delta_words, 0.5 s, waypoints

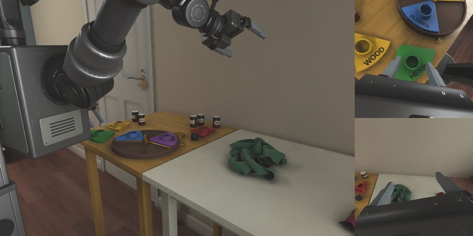R 197 -1 762, 79 38 49, 62 -43 -66, 110. L -393 347 1135, 53 83 -17, -30 0 -95, 65. Camera 1237, -1 28 96, 100 2 0

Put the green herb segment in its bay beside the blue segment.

R left 1 tipaway 0 L right 9 down 39 near 2 ccw 1
